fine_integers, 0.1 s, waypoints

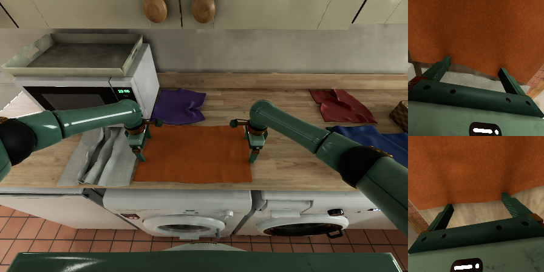R 507 -191 929, -1 0 -100, 100 -1 -1, 110. L 511 250 929, 0 0 -100, -100 0 0, 110. Base. Head 0 52. Camera 100 0 1527, 62 0 -78, 0 -100 0
50680,-19135,92926,-22233,-22107,106,10996,51113,25012,92949,22141,-22248,68,10952,0,0,0,15,9020

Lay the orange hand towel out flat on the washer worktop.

50837,-18180,95083,-22286,-22148,124,8005,50977,24834,95185,22180,-22244,119,7442,13,-1,2,14,9090
